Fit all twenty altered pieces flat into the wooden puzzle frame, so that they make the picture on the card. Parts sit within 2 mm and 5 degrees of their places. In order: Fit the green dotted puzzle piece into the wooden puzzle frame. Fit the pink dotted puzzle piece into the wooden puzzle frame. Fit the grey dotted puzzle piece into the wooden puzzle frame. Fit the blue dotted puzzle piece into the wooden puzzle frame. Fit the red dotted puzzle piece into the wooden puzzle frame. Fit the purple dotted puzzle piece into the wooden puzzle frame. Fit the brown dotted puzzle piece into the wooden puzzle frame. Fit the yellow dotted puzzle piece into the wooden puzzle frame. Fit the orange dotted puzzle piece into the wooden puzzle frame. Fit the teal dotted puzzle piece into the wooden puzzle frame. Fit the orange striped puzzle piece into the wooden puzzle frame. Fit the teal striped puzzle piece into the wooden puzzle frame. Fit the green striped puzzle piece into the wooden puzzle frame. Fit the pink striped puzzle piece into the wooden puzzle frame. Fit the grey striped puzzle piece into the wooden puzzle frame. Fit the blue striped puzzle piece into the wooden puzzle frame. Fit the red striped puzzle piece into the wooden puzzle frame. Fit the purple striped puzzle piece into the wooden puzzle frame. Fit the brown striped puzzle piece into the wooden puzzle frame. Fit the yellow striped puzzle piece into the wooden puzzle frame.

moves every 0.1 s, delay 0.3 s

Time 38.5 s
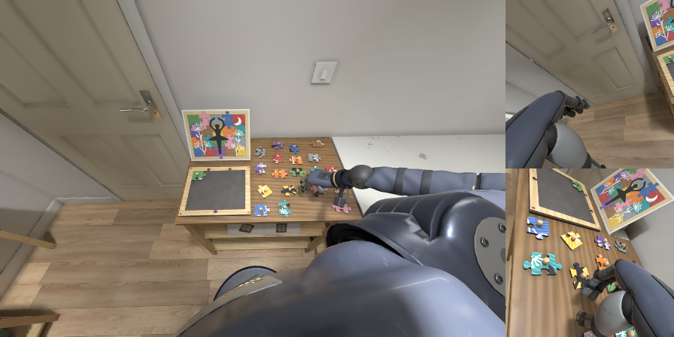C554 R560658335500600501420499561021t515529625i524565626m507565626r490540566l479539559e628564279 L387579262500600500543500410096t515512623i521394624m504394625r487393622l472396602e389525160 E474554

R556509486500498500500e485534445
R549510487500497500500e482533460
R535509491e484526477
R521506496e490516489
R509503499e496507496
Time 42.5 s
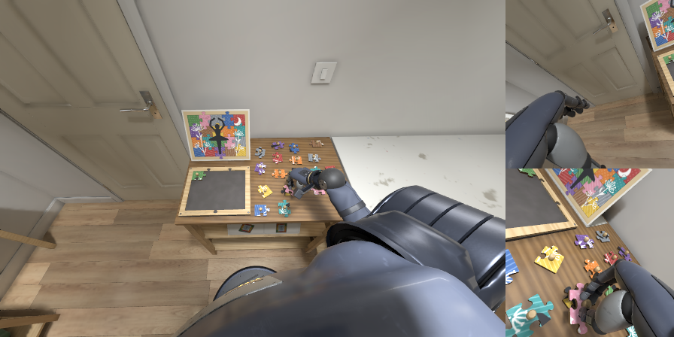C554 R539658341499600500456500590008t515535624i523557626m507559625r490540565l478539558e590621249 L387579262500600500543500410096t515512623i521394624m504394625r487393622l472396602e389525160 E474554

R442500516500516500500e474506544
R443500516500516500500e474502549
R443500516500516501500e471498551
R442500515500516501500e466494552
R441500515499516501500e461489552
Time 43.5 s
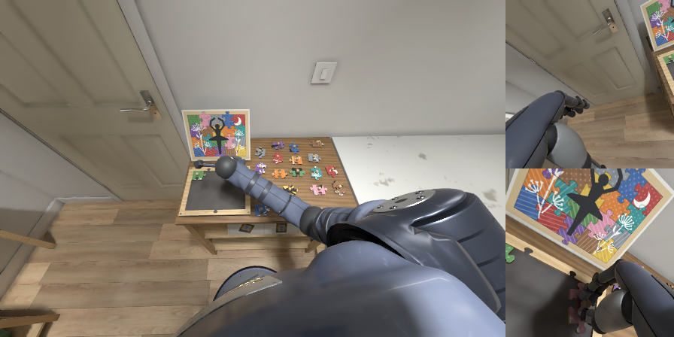C554 R476658358499600500515500599008t515535624i523557626m507559625r490540565l478539558e546627293 L387579262500600500543500410096t515512623i521394624m504394625r487393622l472396602e389525160 E474554

R460507510500511501500e457470518
R475508507500507501500e472477512
R489510504t499501499e487487507
R498511501e497495504
R501510499e501499502
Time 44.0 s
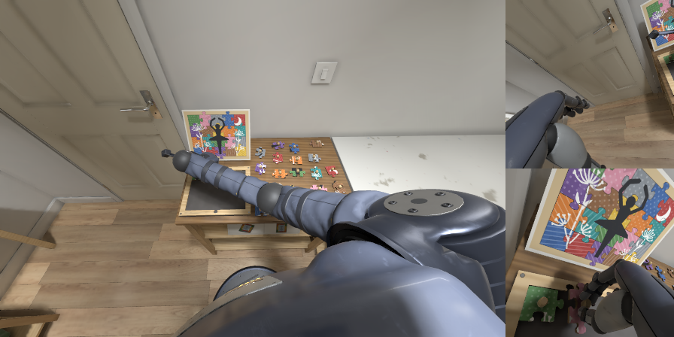C554 R449661365498600500539500592008t515535624i523557626m507559625r490540565l478539558e515613305 L387579262500600500543500410096t515512623i521394624m504394625r487393622l472396602e390525160 E474554

R501507500500500500500t500501500e501499503
hold
R500501500
hold
hold
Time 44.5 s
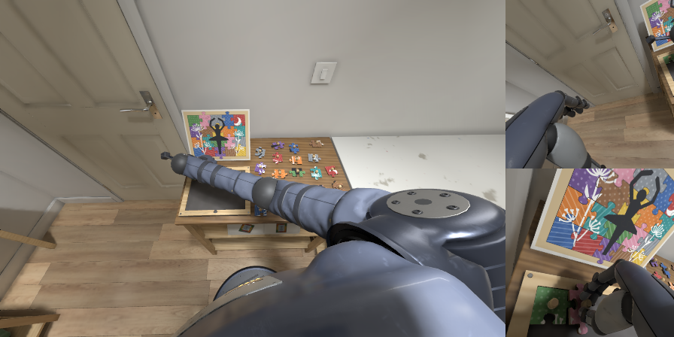C554 R447665366498600500540500592008t515535624i523557626m507559625r490540565l478539558e511609308 L387579262500600500543500410096t515512623i521394624m504394625r487393622l472396602e389525160 E474554

R500500499503503499500e497497502
R500500499505506498500
R500501499504505499500e495495503
R499503499
R500504500e499496504
R500504500e500497504
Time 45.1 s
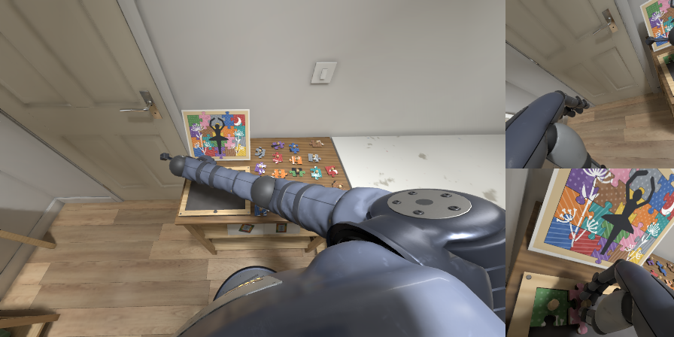C554 R447665365500600504544496590008t515535624i523557626m507559625r490540565l478539558e510608308 L387579262500600500543500410096t515512623i521394624m504394625r487393622l472396602e389525160 E474554

R501503500e500498504
R501503500t501501500e500498503
hold
R500501500
hold
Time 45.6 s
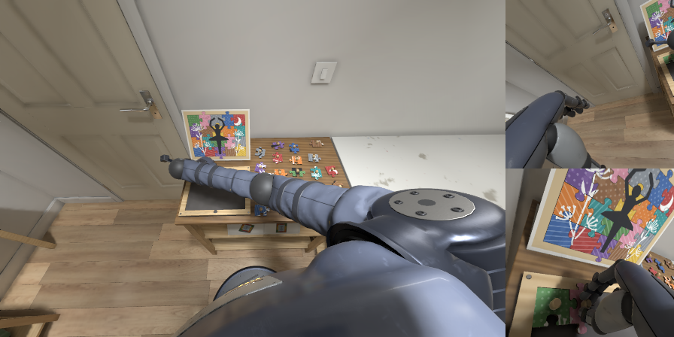C554 R447667365500600505546495589008t515535624i523557626m507559625r490540565l478539558e510606310 L387579262500600500543500410096t515512623i521394624m504394625r487393622l472396602e389525160 E474554

hold
R500500500
R501499501e501498504
Rt500499500i500501500m500501500
Rt500498500i500502500m500502500
R500500499t500496500i500504500m500504500
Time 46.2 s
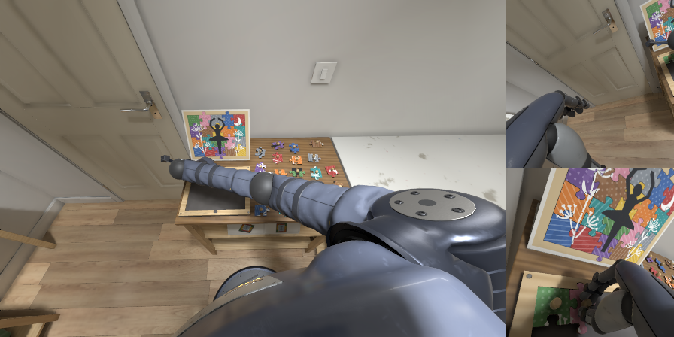C554 R447668365500600505545495589008t515535624i523557626m507559625r490540565l478539558e510606310 L387579262500600500543500410096t515512623i521394624m504394625r487393622l472396602e389525160 E474554

R500498499t500494500i500507500m500506500
R500490499m500504500r500500501l500500501e503497507
R501482500e506493513
R505483503500498499500e511493515
R512489506499497499500e517497514
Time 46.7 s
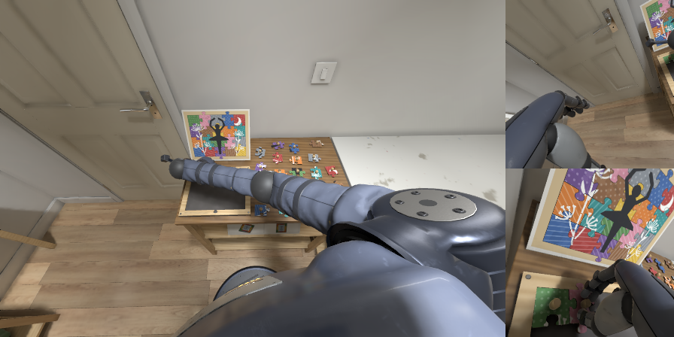C554 R447667365500600505546495589019t515530624i523563626m507564625r490540565l478539558e510605311 L387579262500600500543500410096t515512623i521394624m504394625r487393622l472396602e389525160 E474554

R522491509499494500500
R532489512499491500500
R538491511499490500500
R540494509499490500500
R540497507499490499500
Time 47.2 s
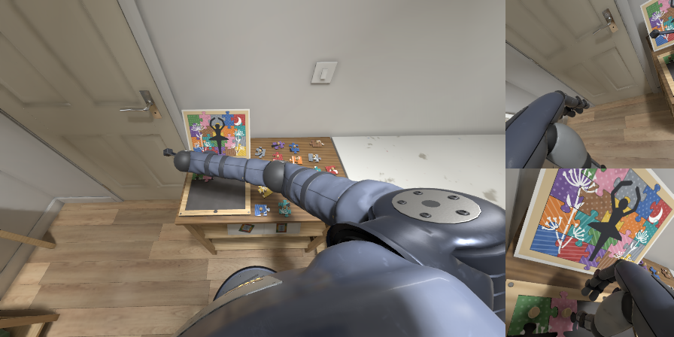C554 R454659368500600505539495592022t515528624i523565626m507565625r490540566l478539559e520603319 L387579262500600500543500410096t515512623i521394624m504394625r487393622l472396602e390525160 E474554

R539499506499490499500
R539499506499490500500
R539500506498490500500
R540500508499490500500
R540501509499490500500
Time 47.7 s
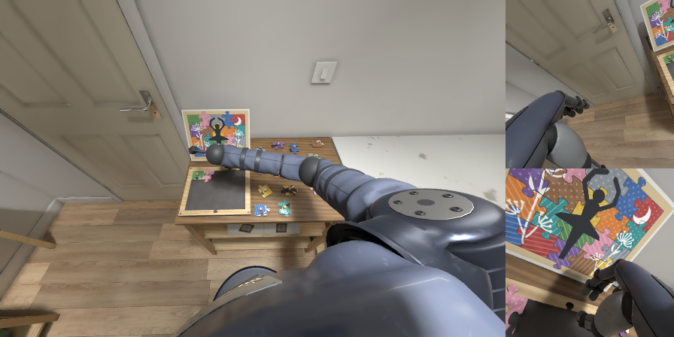C554 R476657372500600504521496598022t515528624i523565626m507565625r490540566l478539559e546605324 L387579262500600500543500410096t515512623i521394624m504394625r487393622l472396602e389525160 E474554

R538501511499490500500
R537501513499490500500
R535501518499490500500
R532502524499491500500e526482501
R525504530499494500500
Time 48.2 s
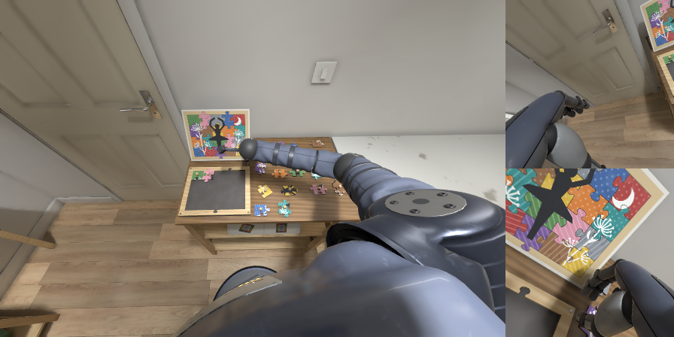C554 R497657377500600502502498600022t515528624i523565626m507565625r490540566l478539559e570602323 L387579262500600500543500410096t515512623i521394624m504394625r487393622l472396602e389525160 E474554

R518506534
R509509537500499500500
R502511536
R498510527
R498508517
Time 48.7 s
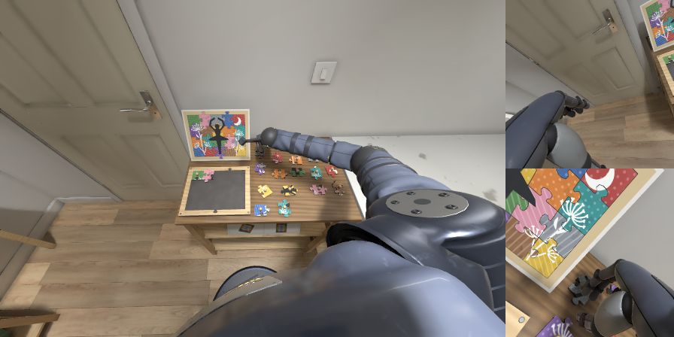C554 R510659392500600500490500600022t515528624i523565626m507565625r490540566l478539559e580595324 L387579262500600500543500410096t515512623i521394624m504394625r487393622l472396602e389525160 E474554

R499504508
hold
R500500500
hold
R500501500
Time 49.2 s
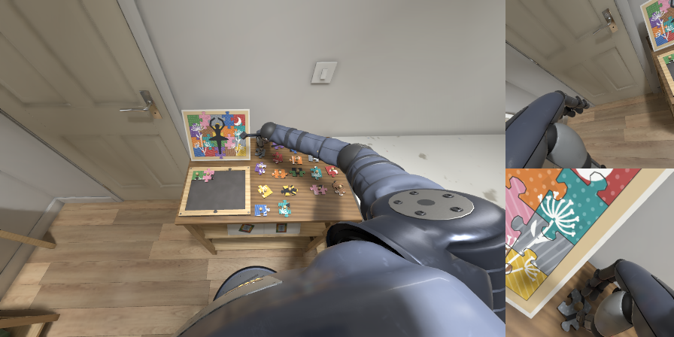C554 R510664403500600500490500599022t515528624i523565626m507565625r490540566l478539559e572596327 L387579262500600500543500410096t515512623i521394624m504394625r487393622l472396602e389525160 E474554

R500507500
R500514500t500505500i500495500m500496500
R499514500t500506500i500494500
R499511500i500494500m500495500
Rt500504500i500494499m500495500
R501502500t500504500i500494499m500495500
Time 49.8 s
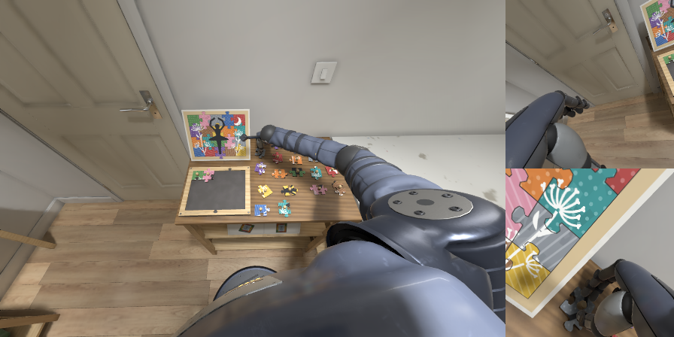C554 R510668403500600500490500600017t515531624i523563626m507563625r490540566l478539559e571597326 L387579262500600500543500410096t515512623i521394624m504394625r487393622l472396602e389525160 E474554

Rt500504500i500494500m500495500
Rt500501500i500501500m499500500
Rt500501499i500501499m500500499l501500500
R500499500i500501499r500500499
R500494500l501500499
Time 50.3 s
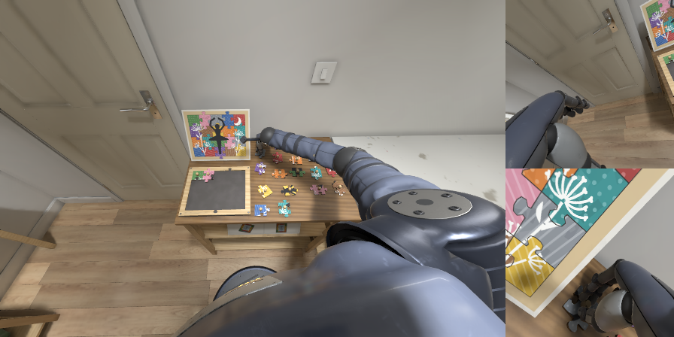C554 R510670403500600500490500600007t515535625i524555626m507557626r490540566l478539559e570598326 L387579262500600500543500410096t515512623i521394624m504394625r487393622l472396602e389525160 E474554

R500487500
R500480500
R500477500e508489505
R500484500
hold
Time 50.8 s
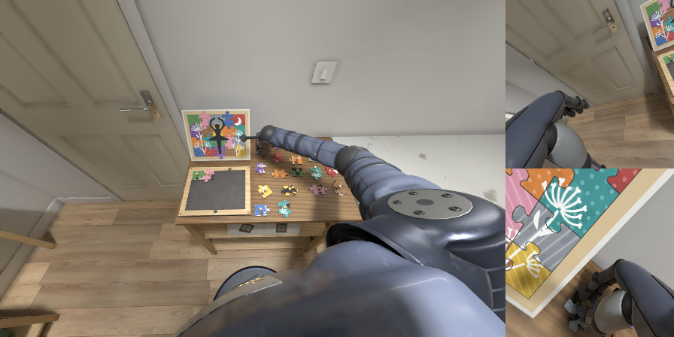C554 R510666403500600500490500600008t515535624i524557625m507558625r490540565l479540558e571597326 L387579262500600500543500410096t515512623i521394624m504394625r487393622l472396602e389525160 E474554

hold
hold
R501498493
R503496484
R505495472
R507494461
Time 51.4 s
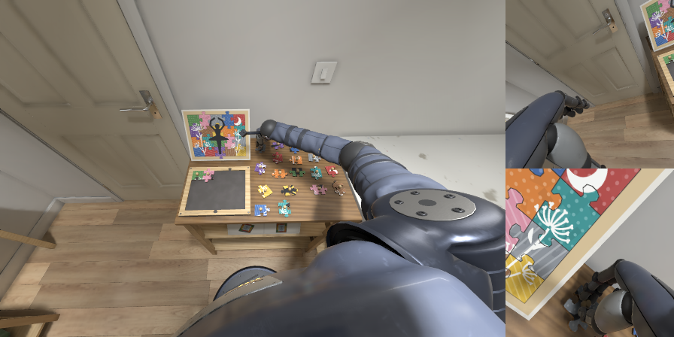C554 R510661403500600500490500600008t515535624i524557625m507558625r490540565l479539558e573594327 L387579262500600500543500410096t515512623i521394624m504394625r487393622l472396602e389525160 E474554

R505495455
R503497454499499500500
R498499454499495500500
R492499455499489500500e516495492
R481500460499476500500e511492497
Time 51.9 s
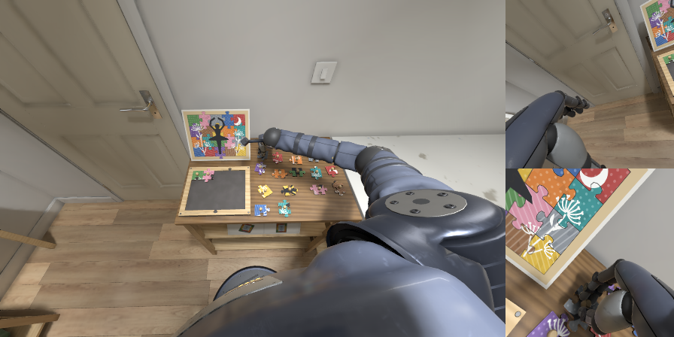C554 R512658387500600501490499600008t515535624i524557625m507558625r490540565l479539558e584594322 L387579262500600500543500410096t515512623i521394624m504394625r487393622l472396602e389525160 E474554

R470500469500464500500e504492503
R461500483500458500500
R456500495499458500500
R455500504499460501500
R457500508499462501500e467484527
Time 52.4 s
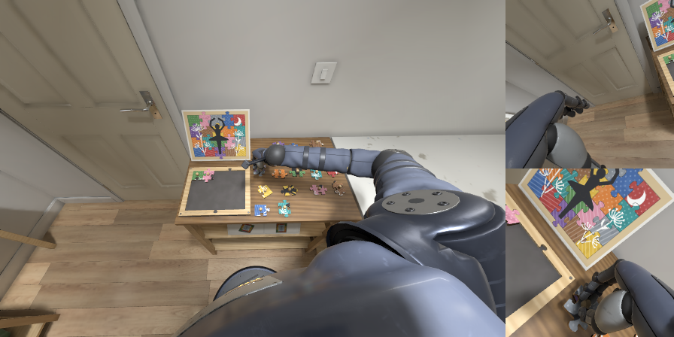C554 R505658365500600500457500590008t515535624i524557625m507558625r490540565l479539558e591592319 L387579262500600500543500410096t515512623i521394624m504394625r487393622l472396602e389525160 E474554

R461499510500464501500
R463499511500466501500
R463501509500467501500
R461502505500465501500
R461504500500464501500
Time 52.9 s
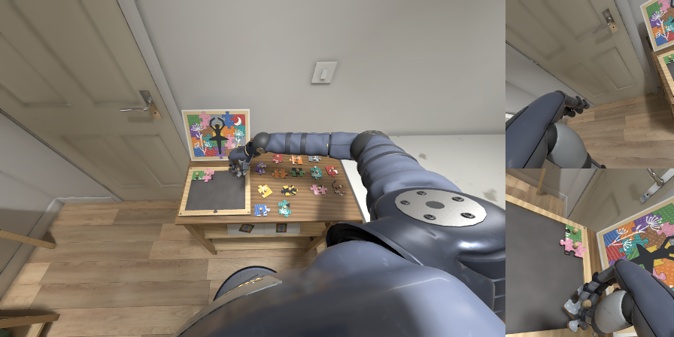C554 R482658365501600499408501539008t515535624i524557625m507558625r490540565l479539558e576586331 L387579262500600500543500410096t515512623i521394624m504394625r487393622l472396602e389525160 E474554

R468506495500472502500
R480508493501481502500
R492511496501491501500
R499511499
R501510500
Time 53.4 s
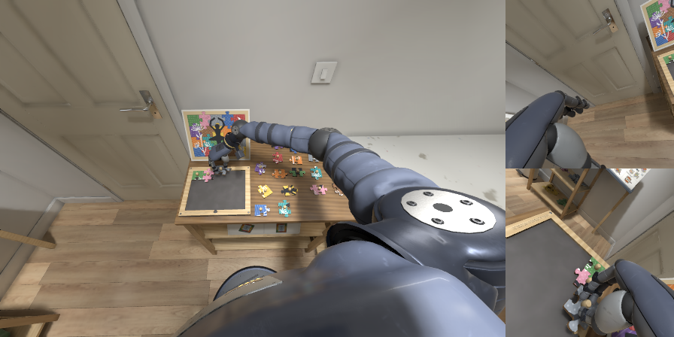C554 R463660367500600498402499479008t515535624i524557625m507558625r490540565l479539558e550589334 L387579262500600500543500410096t515512623i521394624m504394625r487393622l472396602e389525159 E474554

R500507500
hold
hold
R501500500
R501500500500499500500
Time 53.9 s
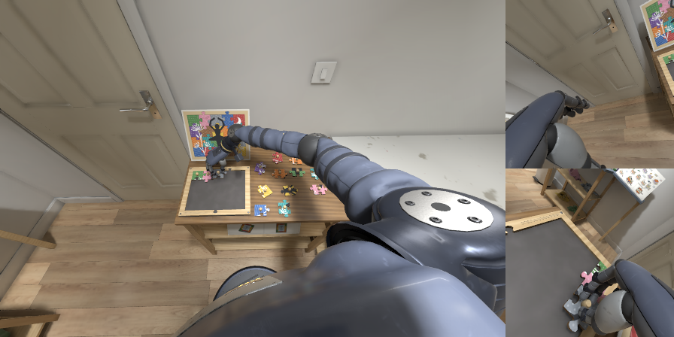C554 R460665366499600499404498471008t515535624i524557625m507558625r490540565l479539558e544592333 L387579262500600500543500410096t515512623i521394624m504394625r487393622l472396602e389525159 E474554

hold
hold
R500501500
R500502500
R500504500
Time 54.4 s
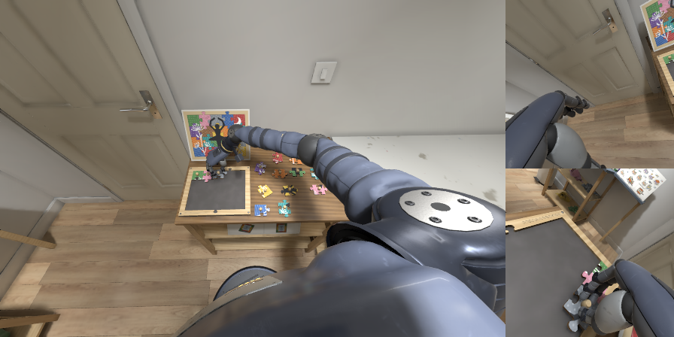C554 R460665366499600499404498471008t515535624i524557625m507558625r490540565l479539558e544592333 L387579262500600500543500410096t515512623i521394624m504394625r487393622l472396602e389525160 E474554

R500504500
R500504500
R500503500
hold
hold
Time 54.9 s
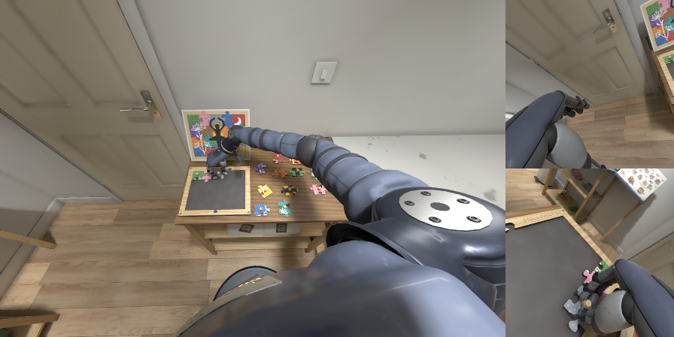C554 R461667366499600499404499471008t515535624i524557625m507558625r490540565l479539558e543593332 L387579262500600500543500410096t515512623i521394624m504394625r487393622l472396602e389525160 E474554

R500500500
R500500500500500499500
hold
hold
hold
R500499500t500501500
